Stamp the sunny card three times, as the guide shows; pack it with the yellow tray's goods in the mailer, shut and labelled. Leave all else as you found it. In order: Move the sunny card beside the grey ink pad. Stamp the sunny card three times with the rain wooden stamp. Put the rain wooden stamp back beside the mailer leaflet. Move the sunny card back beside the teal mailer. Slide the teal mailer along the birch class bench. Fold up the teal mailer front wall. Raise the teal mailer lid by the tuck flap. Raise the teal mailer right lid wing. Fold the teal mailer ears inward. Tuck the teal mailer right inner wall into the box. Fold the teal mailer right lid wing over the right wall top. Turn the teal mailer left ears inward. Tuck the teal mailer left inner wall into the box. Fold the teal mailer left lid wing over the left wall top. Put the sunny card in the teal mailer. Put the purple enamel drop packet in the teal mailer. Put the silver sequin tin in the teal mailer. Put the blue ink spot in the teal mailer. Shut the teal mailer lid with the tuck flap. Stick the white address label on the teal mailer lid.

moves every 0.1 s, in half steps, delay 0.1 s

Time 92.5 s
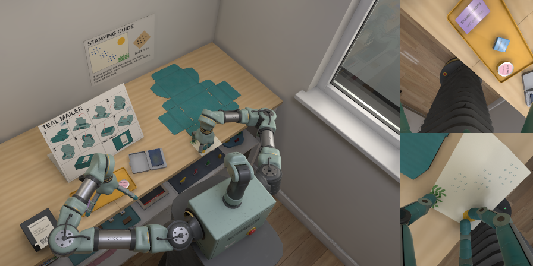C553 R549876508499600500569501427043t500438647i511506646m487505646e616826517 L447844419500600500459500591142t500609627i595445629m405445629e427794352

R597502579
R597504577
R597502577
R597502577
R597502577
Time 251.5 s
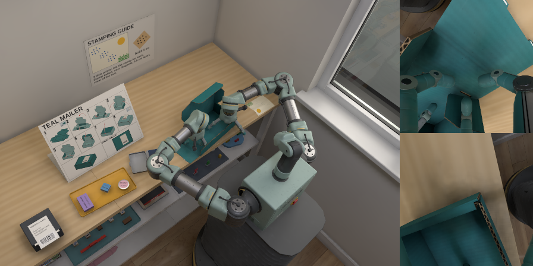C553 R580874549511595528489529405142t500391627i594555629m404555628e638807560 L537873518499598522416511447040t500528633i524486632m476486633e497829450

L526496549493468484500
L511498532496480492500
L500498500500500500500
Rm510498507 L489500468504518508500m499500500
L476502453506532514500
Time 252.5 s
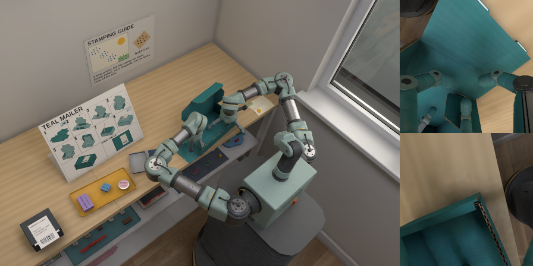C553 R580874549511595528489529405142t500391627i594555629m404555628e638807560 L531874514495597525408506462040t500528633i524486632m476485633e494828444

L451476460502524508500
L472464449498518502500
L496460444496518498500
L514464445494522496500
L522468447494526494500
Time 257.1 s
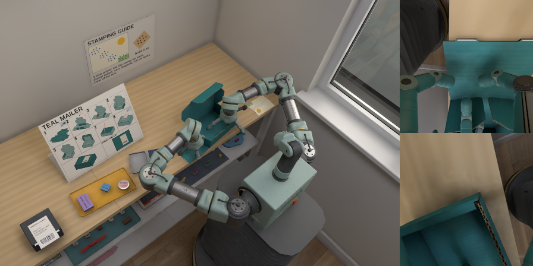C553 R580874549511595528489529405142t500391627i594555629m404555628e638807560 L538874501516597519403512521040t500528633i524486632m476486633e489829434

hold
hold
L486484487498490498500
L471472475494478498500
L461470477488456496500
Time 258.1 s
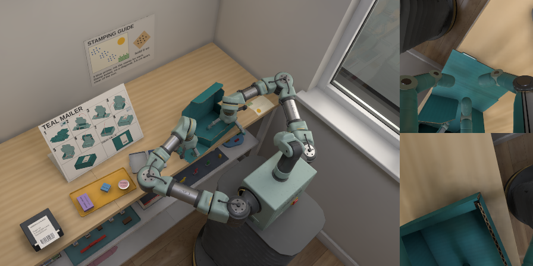C553 R580874549511595528489529405142t500391627i594555629m405555628e638807560 L529870498511598513406515468040t500528633i524486632m476486633e488826430

L472514503484422499500
L474528501488430498500
L480528499492454500500
hold
hold
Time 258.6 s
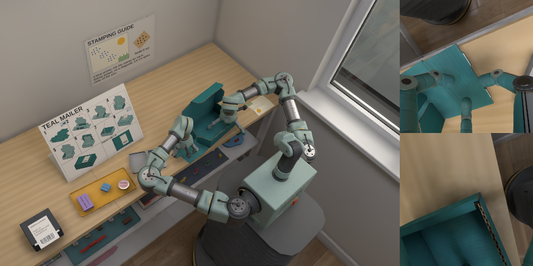C553 R580874549511595528489529405142t500391627i594555629m404555628e638807560 L523873498507599508433511426040t500528633i524486632m476486633e488829432

hold
L502512500500500500500
L500524500
L500528500
L500520502
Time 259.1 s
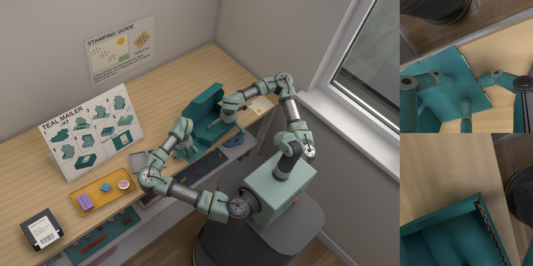C553 R580874549511595528489529405142t500391627i594555629m404555628e638807560 L523876498507599508434510426040t500528633i524486632m476486633e488830431

Rm513496509 L506508508
L512504512
L514500513
L510500512
L508498508
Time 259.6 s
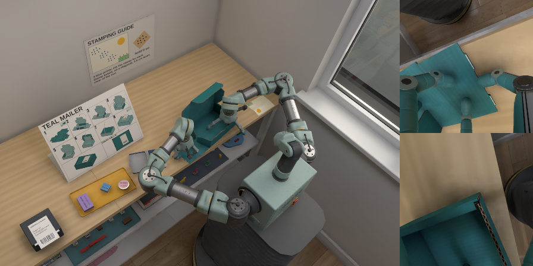C553 R580874549511595528489529405142t500391627i594555629m404555628e638807560 L524878499507599508434510425041t500529633i524486632m476486633e489832433

L508498508
L506496508t500497499
L506494506t500496499
L504492504t500494499
L504490504t500493498
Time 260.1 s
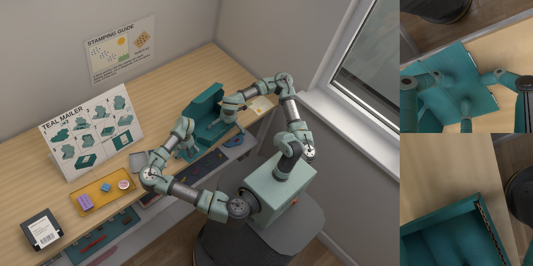C553 R580874549511595528489529405142t500391627i594555629m404555628e638807560 L525878500507599508434510425043t500532634i524486632m476486633e489831434

L504490504t500492497
hold
Rm514497509 Lt500491496
hold
Lt500490495
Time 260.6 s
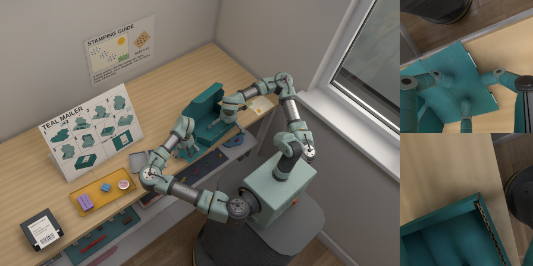C553 R580874549511595528489529405142t500391627i594555629m404555628e638807560 L525877500507599508434510425042t500532634i524486632m476486633e489831434

Lt500489495
L508496508t500489495
L510496510t500489495
L510492512
Rm512499508 L510490510
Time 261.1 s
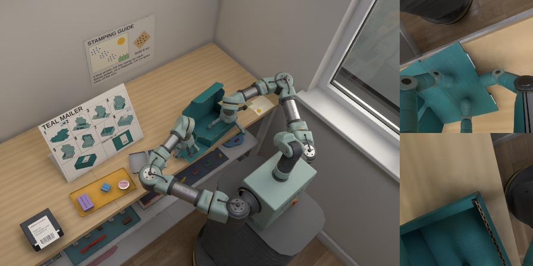C553 R580874549511595528488529405142t500391627i594555629m405554630e638807560 L525877500507599507434510425041t500530634i524486632m476486633e489831435

L508486510t500489494
L508484510t500488494
Rm512500507 L508480510502502498500
L510480510
L510478512t500487494
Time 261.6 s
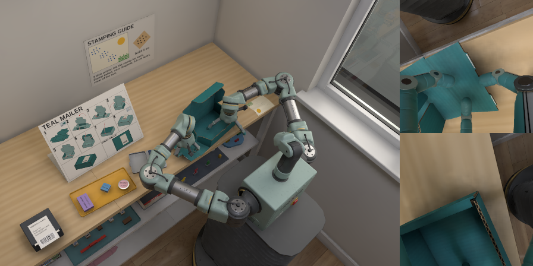C553 R580874549511595528488529405142t500391627i594555629m405554629e638807560 L525874501507599508434510425041t500530633i524486632m476486633e490829435

Rm511501507 L512478514t500488494
L512476514504500500500t500488494
L515474515
R506522500505498480500m511502507 L515474515504502498500t500489496
L517476517
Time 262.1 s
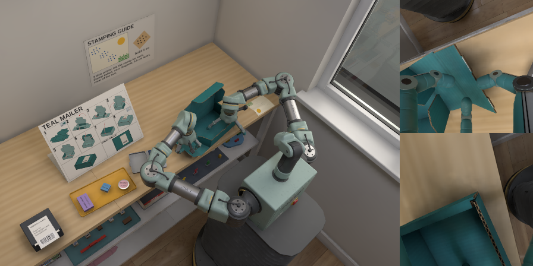C553 R581874549511595528488529405142t500391627i594555629m404554629e638807560 L527869502507599509435512425037t500524629i524486632m476486633e490826436

L517478519t500494500
L517482517502500498500t500498502
Rm513500508 L512488514t500501503
R504520494m513499509 Lt500507504
Rm514498509 L500496500t500509503
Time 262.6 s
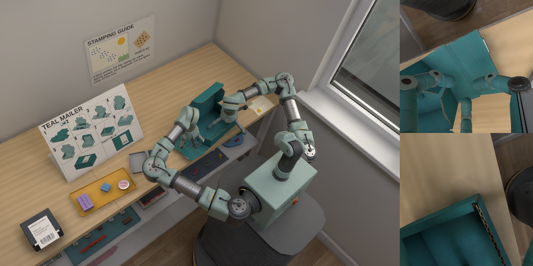C553 R581875550511595528488529405142t500391627i594555629m404557627e638807560 L530865506509599510434513426035t500520630i524486632m476486633e492824440

hold
Rm513498509 Lt500504501
L500498498
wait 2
L498500498
hold
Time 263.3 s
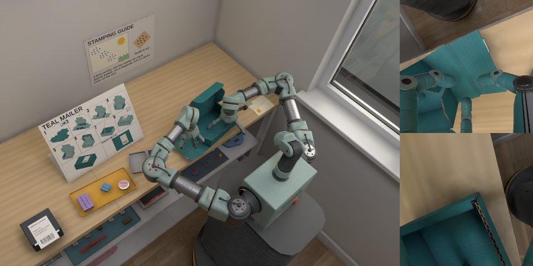C553 R581874549511595528488529405142t500391627i594555629m405555628e638807560 L530864506509599510434514426040t500528632i524486632m476486633e492824440

hold
hold
L481508477506500496500
L462520457512500490500
L458544451515500485500
L469560465514500488500
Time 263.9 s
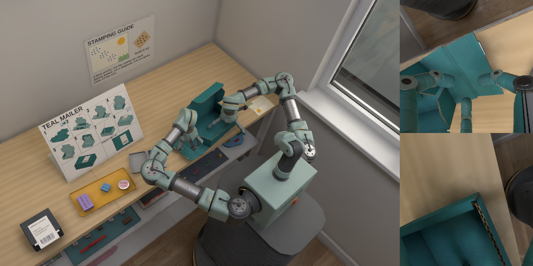C553 R581875549511595528488529405142t500391627i594555629m404556628e638807560 L527866503511599513435517426040t500528632i524486632m476486633e489826435

L490554486510500492500
L502534504
L513512516
L519504519
L519498519
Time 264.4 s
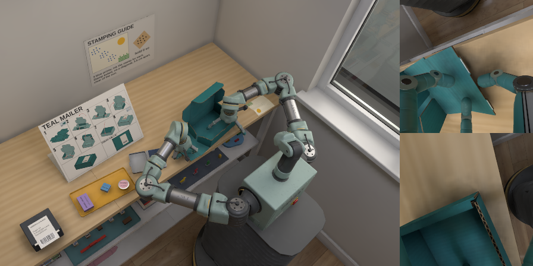C553 R581874549511595528488529405142t500391627i594555629m404555628e638807560 L525875500517597520436526428040t500528633i524486632m476486633e487837427

L519494519498500500500
L515478517494500506500
L515462517490500510500
L519448521494500506500
L525444527502500498500
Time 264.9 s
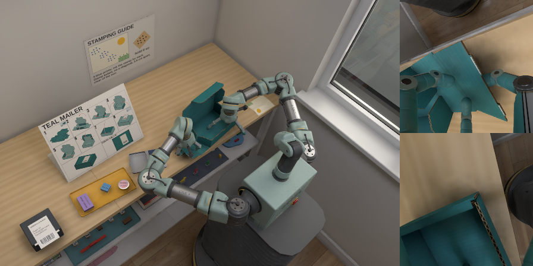C553 R581874549511595528488529405142t500391627i594555629m404555629e638807560 L528873504514598517435522427040t500528633i524486632m476486633e489833433

L531444533510500490500
L535444537512500488500
L542444543514500488500
L546444550516500487500
L552450556515500485500t500498499
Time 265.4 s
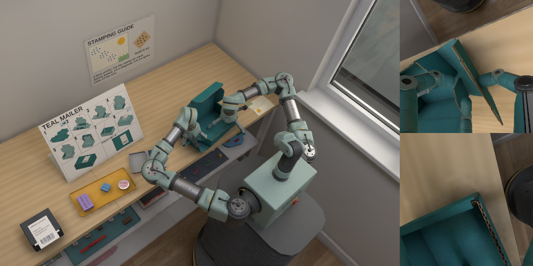C553 R581874549511595528488529405142t500391627i594555629m404555628e638807560 L535861511519596521437529428041t500529633i524486632m476486633e492828441

L556458560515500485500t500497499
L558472564514500488500
L554484558512500492500
L519496519504500498500t500499500
L479504475496500504500
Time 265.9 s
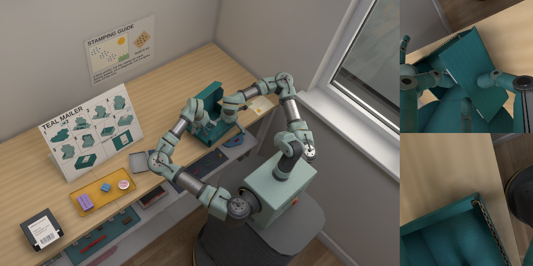C553 R581874549511595528488529405142t500391627i594555629m404555628e638807560 L548852525528591532440542432039t500527632i524486632m476486633e499828452

L448512442488500510500
L438522432484500513500t500501501
L438536432481500517500
L442544436481500517500t500501501
Rm513499509 L460534455486500512500t500501501
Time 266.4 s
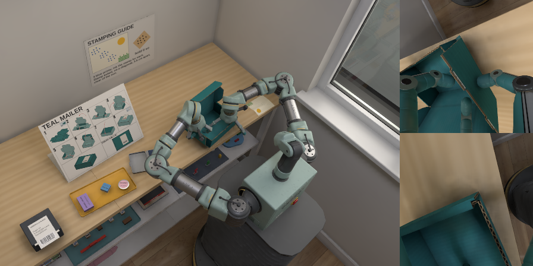C553 R581874549511595528488529405142t500391627i594555629m404555628e638807560 L539856515521595524437532429039t500527632i524486632m476486633e494826444

L479518477492500506500t500501500
hold
Rm514499509
hold
L496492498502500498500t500504500i504498501m496498500
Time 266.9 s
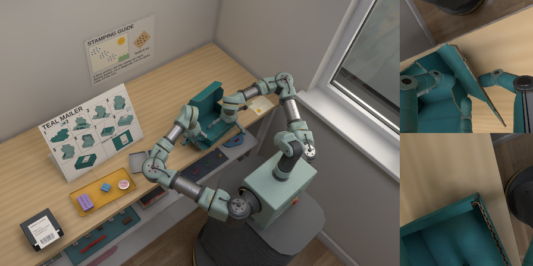C553 R581875549511595528488529405142t500391627i594555629m404556628e638807560 L533860509516597518436524427040t500528633i524486632m476486633e492825440

L486464489512500490500t500507505i511494510m489494510
L471436477521500481500t500513513i513492514m487492514
L455432460529500475500t500512513
L444452446531500471500i505497506
L436486434531500471500
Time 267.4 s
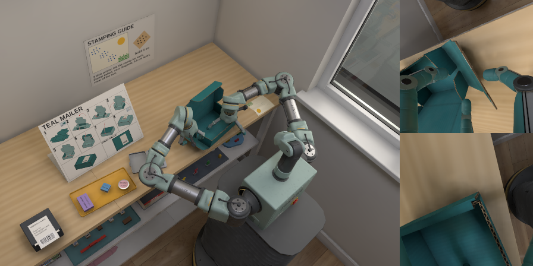C553 R581874549511595528488529405142t500391627i594555629m404555628e638807560 L530852506524593528438537431068t500540644i537479645m463478645e488826432

L438514432529500473500
L456542452519500481500
L481558479
L508552510
L523534527
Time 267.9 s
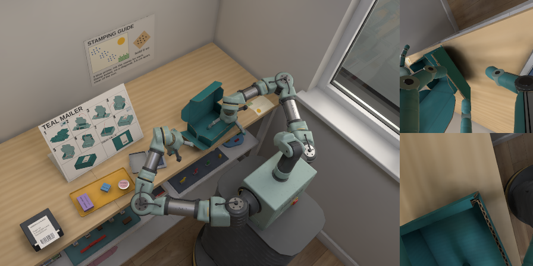C553 R580874549511595528487529405142t500391627i594555629m405555629e638807560 L519856495539581544446559439072t500543647i538478647m462478647e484842409

L531502535
L535478537
L544460546
L556456560
L565464570498500504500
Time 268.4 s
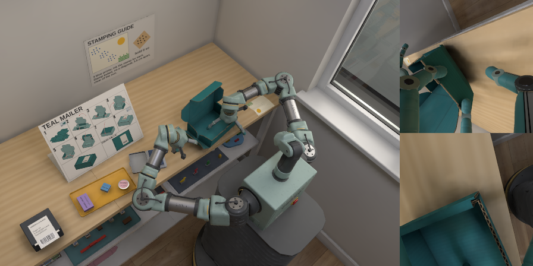C553 R580874549511595528488529405142t500391627i594555629m405555629e638807560 L525856502539581544446559439072t500543647i538478647m462478647e485841417

Rm513499508 L567476572496500506500
L562492568494500510500m499500500
L554504560492500512500
Rm512499508 L544516548491500516500
L533522537489498520500
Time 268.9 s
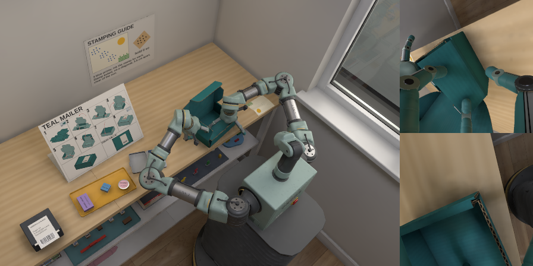C553 R580874549511595528488529405142t500391627i594555629m405555629e638807560 L540852518534585540443553437072t500543647i538478647m462478647e492833440

L525528527487498522500
L519530519485498525500
L514534513485498525500
L510536510485498527500
L508538508485498527500
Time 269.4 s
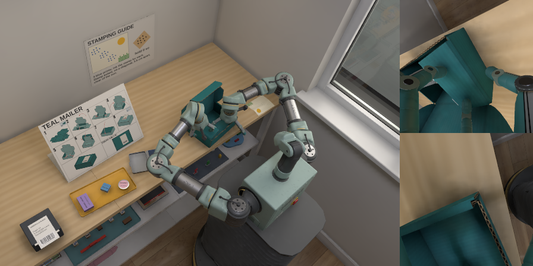C553 R581874549511595528488529405142t500391627i594555629m404555628e638807560 L544858523519593531436535432072t500543647i538478646m462478647e498827451

L504536504485498527500
L500536500485496525500i500501500
L496532494487496522500
L494526490489496518500
L490520488493498514500
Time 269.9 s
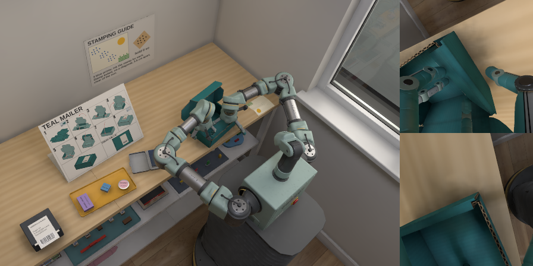C553 R581875549511595528488529405142t500391627i594555629m404555628e638807560 L545865524503598521433517428072t500543647i538476646m462478647e502823456

Rm513499509 L492512490i500503501
L494506492498500504500
hold
Li500504500
Rm514498510
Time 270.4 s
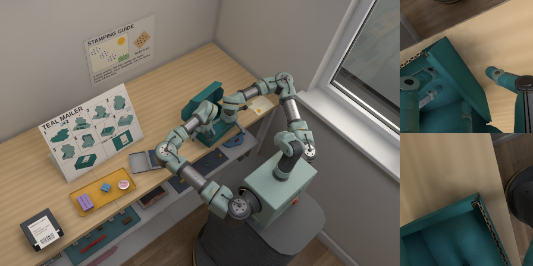C553 R581875549511595528488529405142t500391627i594555629m404556628e638807560 L543868522496598517433510426072t500543647i538476647m462478647e503821457

L498502500t500496495i497505495m504502495
L494508506498500498500t500495494i496504494m505502494
Rm515498510 L490514512494500496500t500496494i496504494m504502494
L487518518492498496500t500496494i495504494m504502494
L485520521492498496500t500496495i495505494m504502494
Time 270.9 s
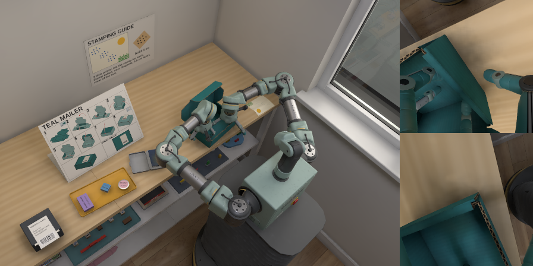C553 R581875549511595528488529405142t500391627i594555629m404556628e638807560 L542870524498599514434509426062t500538640i535478641m467481640e504822458

Rm515498510 L489514514i494505494m499500500
Lt500498498i495505494
Li495505495m497499503
Lt500499498i495505497
Lt500498497i495505498
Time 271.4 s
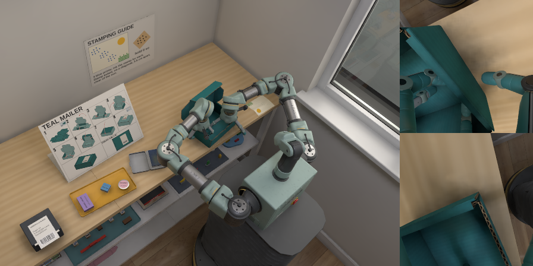C553 R581875549511595528488529405142t500391627i594555629m404555628e638807560 L541872526499599512434508425056t500534636i529481634m467481640e505823460

Lt500497497i495505499
Li496504499
Rm515497510 Lt500498499
hold
Lt500499500
Rm515497510 Lt500498500i502501500
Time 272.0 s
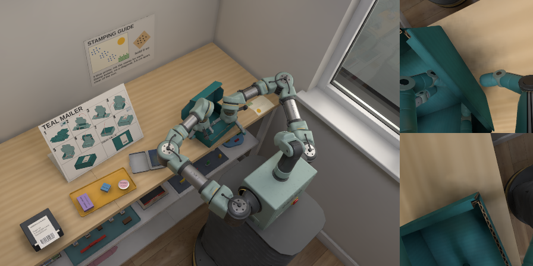C553 R581874549511595528488529405142t500391627i594555629m404555628e638807560 L541872526499599512434508425051t500531632i527483634m467481640e505823460

Lt500501502i499503499m504503499
Lt500494499i490508494m515509494
R506520496 Lt500487495i480513488m526515487
R506514496503500484500 Lt500481490i475516481m530517481
R506506498504500488500 Lt500487493i481514486m522514486
R506498498502500494500m515497510 Lt500480490i481515488m517515481
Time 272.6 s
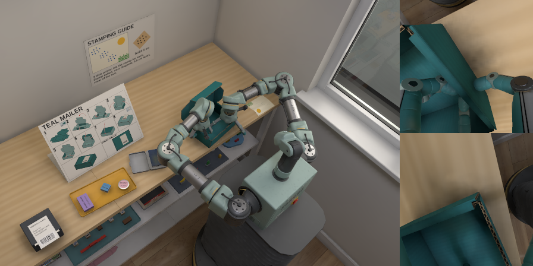C553 R581875549510596527488529405142t500391627i594555629m405556628e638807560 L541872526499599513434509425019t500521629i510489624m489488630e505823460

R504484498502500498500 Li489514496m509514487
R504450496 Lt500479489m508515488
R500414494m509497506 Lt500479486i490516493m507515490
R495390482500492492500m497500499 Lt500479484i490516491
R493394464498484490500m488502493 Lt500479483m506515491
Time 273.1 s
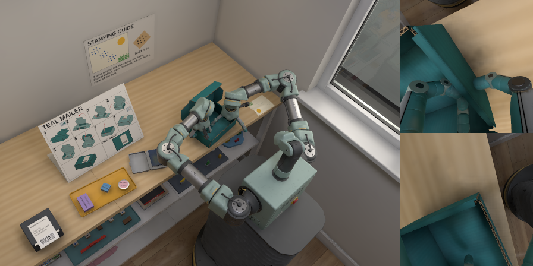C553 R581865549510596528487529405142t500391627i594555629m418553638e640803559 L541871526498599512434508425014t500520633i506489626m492489628e505822460

R490418446496472486500m487502492
R488444432493466484500m491502493 Li491517491m506515492
R487460424491464482500
R487468426491466484500 Lt500479482m505515493
R490478448494474488500
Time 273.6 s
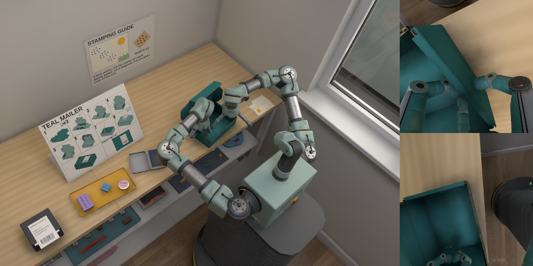C553 R579850537514595526511525404142t500391627i594555629m407553631e635790553 L541871526498599513434508426014t500520633i506489626m492489628e505822460

R495488472m498501498 Li492518490m504515493
hold
R500498498 Lt500479481m503515495
hold
R498502498 Li494517492m500514497
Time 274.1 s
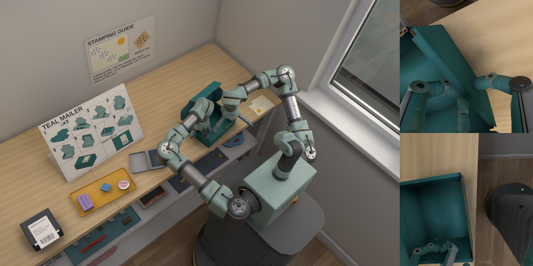C553 R578848532516595526520522405142t500391627i594555629m404555628e631787550 L541871526498599513434508425014t500520633i505490627m492490628e505822460

R488512492 L498508496t500480482i496517494m498513499
R480524487 L498510496t500481483i498516495m496513500
R480528487 Li499516496m494512501
R490524490 L498512496t500482484i500516497m494511502
R498518498502500500500 L498514496i501516497m493510502
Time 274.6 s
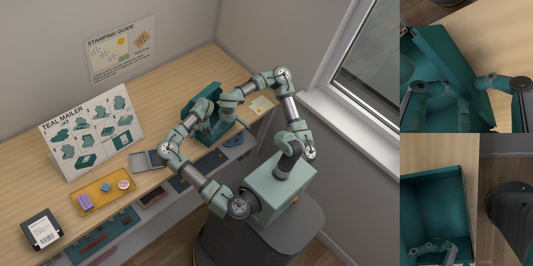C553 R575853530516595525520522405142t500391627i594555629m404555628e627790550 L541871526499599513434509426014t500520632i505490626m492490628e505822460

R502514500504500498500 Li502516497
R504512502504500496500 L498516496t500482485i502516498
R504512502504500494500 L498518496m493509502
R504510504504500494500 Lt500483486
R504512504506500494500 Lt500486492i494510496m505508494
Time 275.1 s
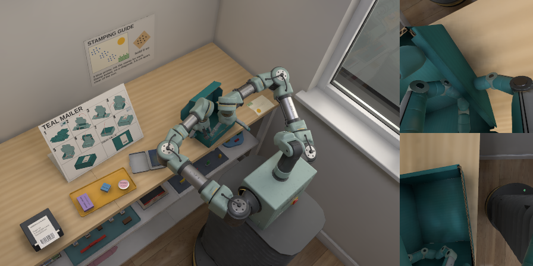C553 R576855531517595527521524405142t500391627i594555629m404556628e626791550 L541871526498599513434509426014t500521632i505490626m491490628e505823460

R504516504508500492500
R504518504508500490500m502499502
R504522504510500488500m503498503
R504524504509502486500m505497504
R504526502511502484500m506496506
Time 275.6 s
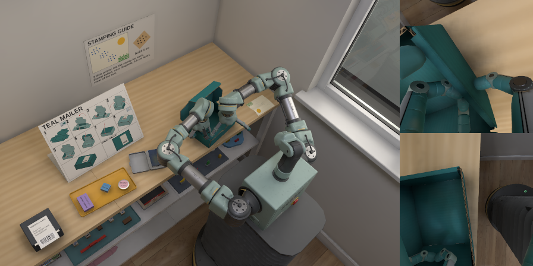C553 R577856532517594528521525405142t500391627i594555629m400558624e626791551 L541871526498599513434509425015t500521631i505490626m491489627e505823460

R504530502513502482500m507495507
R504530502515500479500m508494508
R504532502m510493509
Rm511492510
Rm513492511
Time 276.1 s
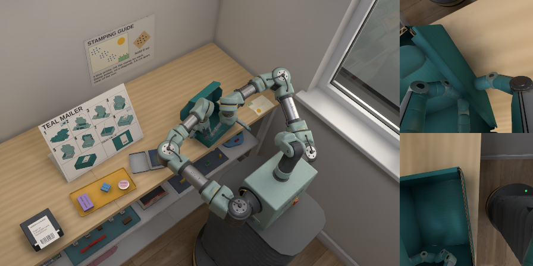C553 R577857532516595528521524405142t500391627i594555629m399558623e627792551 L541871526498599513434509425015t500521632i505490626m491489627e505823460

Rm514491511
R502530500517502475500m514491511
Rm515491511
Lt500487493i497511496m504508496
Rm514491510 Lt500488494i498510497m502507497
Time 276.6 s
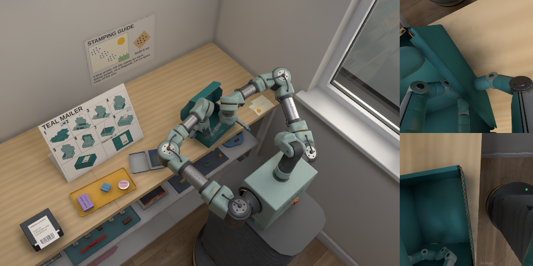C553 R577857532515595527521524405142t500391627i594555629m402557626e627792552 L541872526498599513434509425015t500520631i504489626m491489628e505823460

Lt500489495i500509498m501506498
R508532504 Li500509499m500506499
Lt500490496i501509500m499506500
Lt500491496m499505500
Li502508500
Rm514491510 Lm498505500
Lt500491497m498505501
Li503508501
Rm514490510 Lt500492497m497504502
Lt500493497i504507502m496504502
Lt500494498i505507503m495503503
Li506507503m495503503
hold
Lt500495498
Li507506503
Rm515490511 Lm498503500
Lt500495499i507506504
hold
Lt500496499m497502501
Li507506504m496502502
Lt500497500m496501502
L500512498i507505504
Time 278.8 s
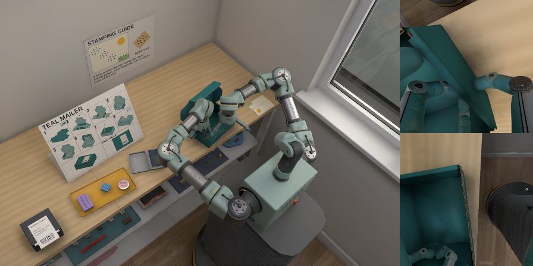C553 R577857532514595527521523405142t500391627i594555629m402556626e628792552 L541872526498599513434509425019t500520631i506488626m486488630e505823460

hold
Lm499501500
Lt500498500
Rm516490511
hold
hold
Li505505502m498500501
Li505504503
Rm516489512 Lt500499500i506504503m498501501
hold
Lm498501501
hold
hold
Li505504503m498501501
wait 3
